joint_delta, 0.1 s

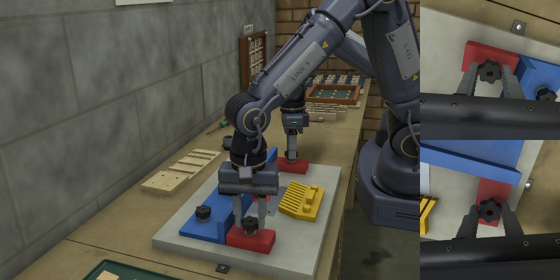R joints -13 59 51 98 -57 72 -111, 354 98 81, 0 0 -100, 32 -95 -1, 34. L joints 6 19 -39 102 -4 49 -119, 355 470 80, 0 0 -100, 98 18 0, 35. Torso joints 521. Base. Camera 141 1087 503, 40 -85 -35, -91 -40 -6

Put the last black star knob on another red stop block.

R501502499501499498501467 L503503501500502497497514 B500500500
